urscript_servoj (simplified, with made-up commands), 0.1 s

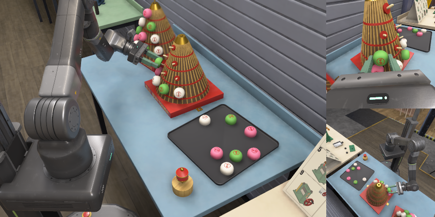R joints -89 68 75 -65 81 -35, 298 547 144, 89 -25 -38, -27 -96 0, 44. Torso joints 506. Base. Camera 434 -615 864, -8 76 -65, 100 6 -6
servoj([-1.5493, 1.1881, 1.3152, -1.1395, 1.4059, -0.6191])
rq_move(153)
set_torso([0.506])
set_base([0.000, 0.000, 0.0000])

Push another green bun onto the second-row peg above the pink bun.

servoj([-1.5270, 1.1944, 1.3218, -1.1585, 1.3886, -0.6123])
rq_move(175)
set_base([0.000, 0.000, 0.0007])
